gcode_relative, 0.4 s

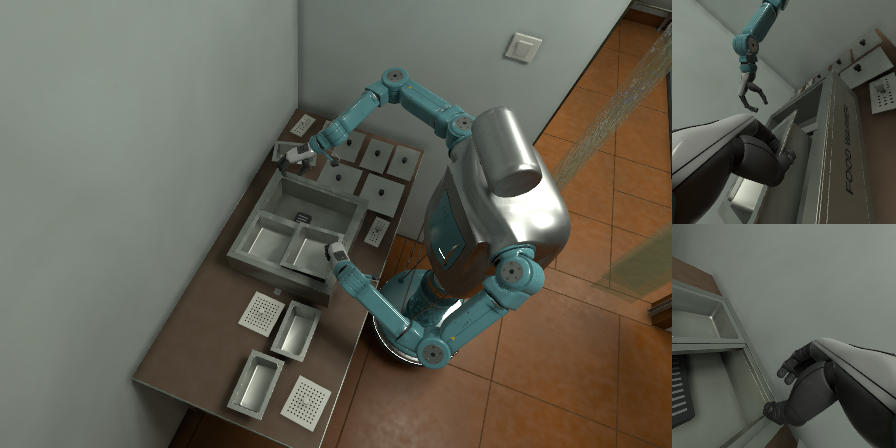R 580 -335 206, 21 0 -98, 98 0 21, 39, tips 15 20 124, 21 74 126, 4 74 125. L 485 -9 152, 15 -28 -95, -15 94 -30, 0, tips 26 -54 115, 17 -60 123, 4 -48 116. Base. Camera 663 600 1426, -14 -50 -86, -98 16 7

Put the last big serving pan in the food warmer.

T1 G91 G1 X0.0 Y0.0 Z0.0 A0.0 B0.0 C0.0 S38.8
T2 G91 G1 X0.5 Y-0.4 Z-9.9 A2.0 B3.4 C-0.1 S0.0
